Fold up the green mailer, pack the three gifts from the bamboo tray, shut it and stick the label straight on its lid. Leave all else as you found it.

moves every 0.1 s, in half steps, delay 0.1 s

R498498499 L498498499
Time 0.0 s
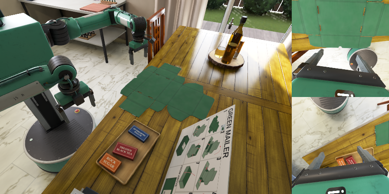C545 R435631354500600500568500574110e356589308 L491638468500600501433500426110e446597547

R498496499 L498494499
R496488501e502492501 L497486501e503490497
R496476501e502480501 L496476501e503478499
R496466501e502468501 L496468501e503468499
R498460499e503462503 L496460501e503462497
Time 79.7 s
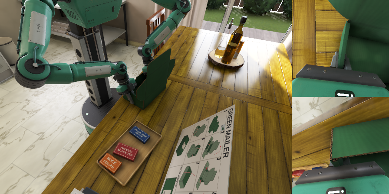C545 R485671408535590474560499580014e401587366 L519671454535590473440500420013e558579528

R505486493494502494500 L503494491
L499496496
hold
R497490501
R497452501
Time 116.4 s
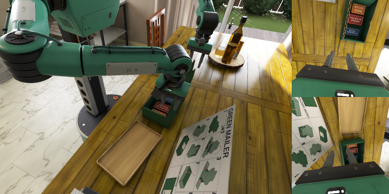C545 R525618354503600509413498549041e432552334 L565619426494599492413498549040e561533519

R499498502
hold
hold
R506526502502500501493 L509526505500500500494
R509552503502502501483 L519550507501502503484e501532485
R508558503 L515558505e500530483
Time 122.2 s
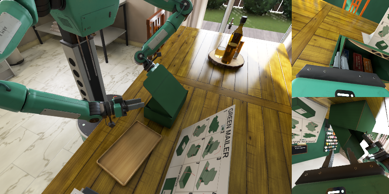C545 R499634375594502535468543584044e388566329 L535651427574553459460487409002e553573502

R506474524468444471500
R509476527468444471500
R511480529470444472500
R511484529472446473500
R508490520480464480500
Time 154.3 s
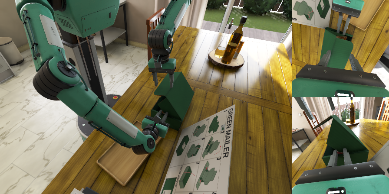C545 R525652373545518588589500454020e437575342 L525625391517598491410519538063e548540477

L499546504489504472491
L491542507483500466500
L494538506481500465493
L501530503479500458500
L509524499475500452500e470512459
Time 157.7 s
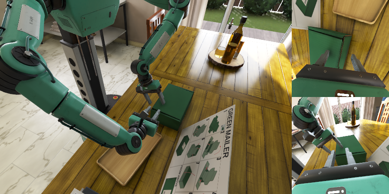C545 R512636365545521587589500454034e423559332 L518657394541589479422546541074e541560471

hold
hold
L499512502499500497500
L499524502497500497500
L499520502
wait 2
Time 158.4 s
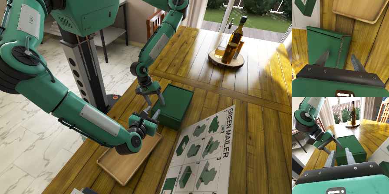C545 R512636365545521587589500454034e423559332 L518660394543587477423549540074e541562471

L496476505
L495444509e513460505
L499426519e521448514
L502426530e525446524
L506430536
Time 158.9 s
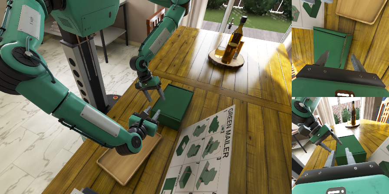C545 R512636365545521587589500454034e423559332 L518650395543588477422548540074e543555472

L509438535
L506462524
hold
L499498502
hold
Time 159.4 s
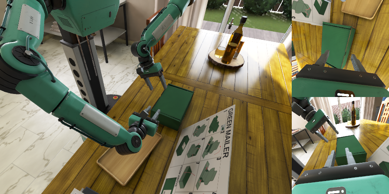C545 R512636365545521587589500454034e423559332 L519638402542588477422548540074e548546478

R494496498502504501500 L501498503501506498496
R475494476516522508500 L513498500502528488500
R452490451531544515503 L524496498505554481495
R437490434537556520500 L527496495506566477500
R435488432537556520500 L527494495505568474495e509458516
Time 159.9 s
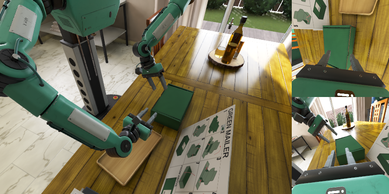C545 R507636359557514581580511441036e413559329 L522638401544585471436552556065e549544479

R437492432539556521500 L527496497504570476500
R440492431540556519500 L529498498506570477495e519484537
R438496431538556518500 L529500498506568477500e526508552
R436496430537556520503 L526498499504568476495e523518553
R432496429537556520500 L524498498505568474500e523508553
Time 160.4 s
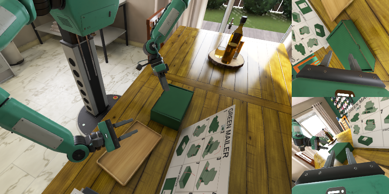C545 R490634340590504544536549420037e383559327 L529638399535578449495556583055e553537487

R430496428537556520500e414480515 L524496498505568474495e516500544
R430498428538556518500e419480517 L524496498504568476500e514492537
R428504429540556519500 L523500500506568477495e505476521
R429498427539556521500e430474522 L524496498507568475500e495450492
R426500428537556520503 L522500499505570474495e486444474
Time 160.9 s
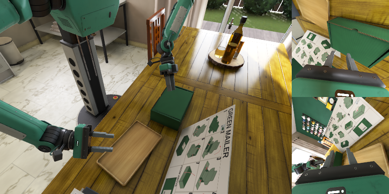C545 R471634320599515495485577438040e358554332 L536638398515576437558545568040e557536498

R423500430537556520500 L523498502504570476500e482444468
R424506434537554520500 L521502506506566477495e479454465
R435502444532548516500 L519500505505556481500
R445500452527540514500 L516500504504548484500
R449502458525536513500 L516500504504544484495e492494482
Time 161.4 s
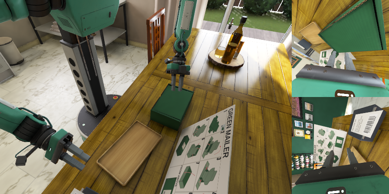C545 R451635302582539459451586484043e343546339 L542638398493578438594526522030e553523492

R449502460525536513500 L514500503505544485500e495502485
R447502459525538513500 L515500505506544483500
R444502461525538513500 L517500506504544482495
R462502476518526509500 L519500507504552482500
R484500492 L521500506505560481500e506528502
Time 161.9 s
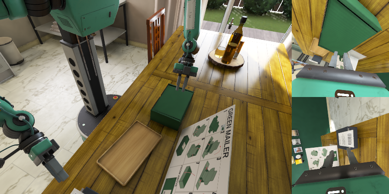C545 R437636290560559446442579522043e336543343 L547638399481583447598511481020e552522489

L517500506504544484500e506526502
L509500505
L501498503
L499496502500500500500
hold
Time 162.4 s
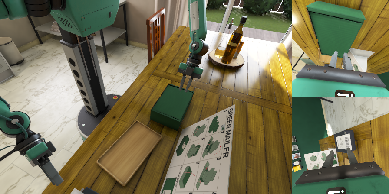C545 R435636289557562445442577527043e336543343 L550639399475587457588502453020e553526490

R499500502
R500518500498500495500
R498542499493500489500
R499556496493500485500
R510552489494500487500
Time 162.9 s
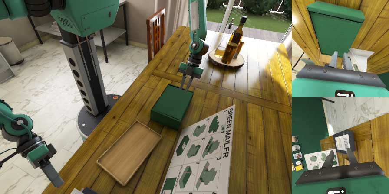C545 R435641288559558444445580525043e338544341 L550639399475587457588502453020e553526489

R521544482497500490500
R530534477 L499498504
R530526477
R520512486
hold
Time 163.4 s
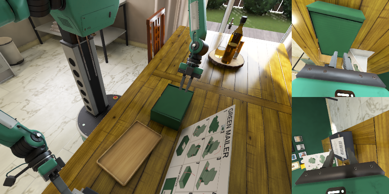C545 R441653283563553443451584523043e351551335 L550639399475587457588502453020e553526490

R499498502
R499496502500500500460
R499498502500500500460
R499498502498500499466
hold
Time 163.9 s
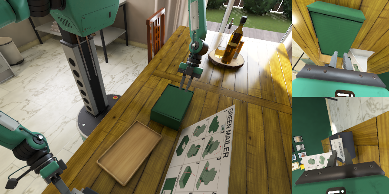C545 R442653282563553443451584523013e352552335 L550639399475587457588502453020e553526490

R496504505501500503500
hold
hold
hold
hold
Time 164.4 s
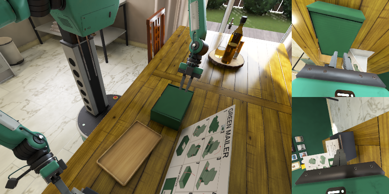C545 R442652282563552442452585523000e352552335 L550639399475587457588502453020e553526489

hold
R497484503
R497464503
R502436501
R508420501
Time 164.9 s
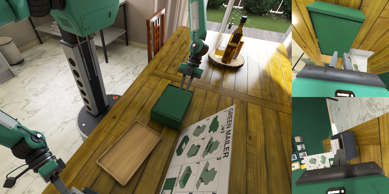C545 R441649282563552442451584523000e349550336 L550639399475587457588502453020e553526489

R511410498
R514412497
R509444499
R502478501
hold
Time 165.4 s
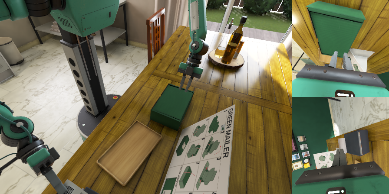C545 R444630281563553442451584523000e340545340 L550639400475587457588502453020e553526490

hold
R529498538
R558496574
R572496590e546510474
R570496589500502500500e556506469
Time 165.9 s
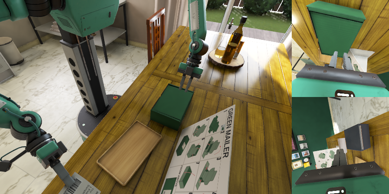C545 R450629288563553443451584523000e343545339 L550639399475587457588502453020e553526490

R570496587e566512471
R568496587
R567498590
R570496589500502500500
R570496589e594520475
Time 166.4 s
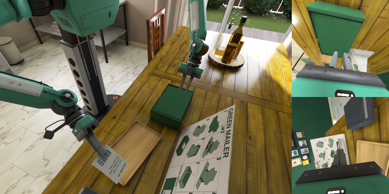C545 R469629311562553442451584524000e358549332 L550639399475587457588502453020e553526489

R570498589e599520479
R568496587e605522485
R568498589
R568496587500502500500
R568496589
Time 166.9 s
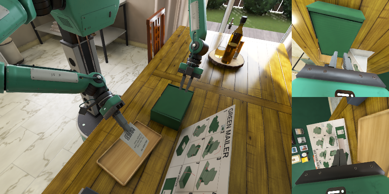C545 R489629334562553441451584524000e384554327 L550639399475587457588502453020e553526489

R568496589e615530512
R568498587e617526519
R570496587e616528527
R570496589500502500500e615530535
R568496589e609526540
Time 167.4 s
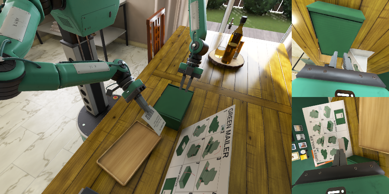C545 R508629357561553441451584525000e414562330 L550639399475587457588502453020e553526489

R568496587e604524547
R567498586e598526553
R567498586500502500500e594526558
R568496587e590522563
R561502584
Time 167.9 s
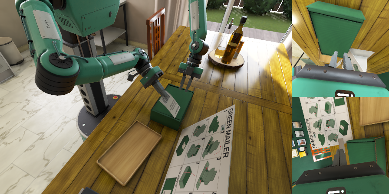C545 R527628380560553440452584525000e442569343 L550639400475587457588502453020e553525489

R531530567
R494562545
R473570526
R469566516e496536516 L495500496
R474560512 L486512480e500530489
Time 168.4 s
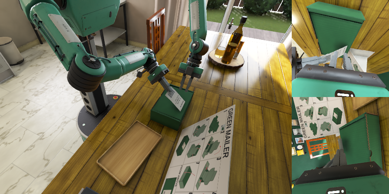C545 R533639396559553439452584525000e453580355 L550639400475587457588502453020e553525489

R482552508 L478524462e496550475
R490532505 L472532454e492556474
R495510502 L473530456e492556476
L482516474
L493502491
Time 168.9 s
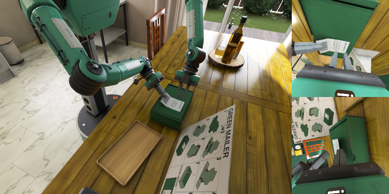C545 R529650397560553439452584525000e452585358 L545645390475587457588502453020e551536484

hold
hold
hold
hold
L497498501
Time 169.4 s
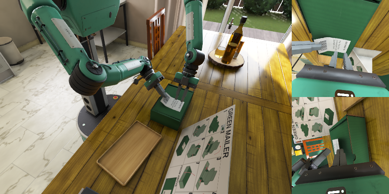C545 R529650397560553439452584525000e452585358 L544646389475587457588502453020e551537483

R498498499
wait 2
L496522501e503536503
L496546501e501558503
L496548501
L497530501
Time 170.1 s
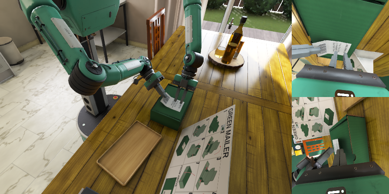C545 R529650397560553440452584525000e452585357 L544651389475587457588502453020e551542484

L497516501
R497500501500500500514
hold
hold
hold
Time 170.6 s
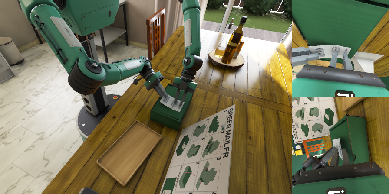C545 R529650397560552439452584525014e452585358 L544653389475586456588501453019e551545484

R497496501
R485482512
R472470524 L495512502
R466464530 L490494505e502500505
R466460530500500500513 L479478510e506486513
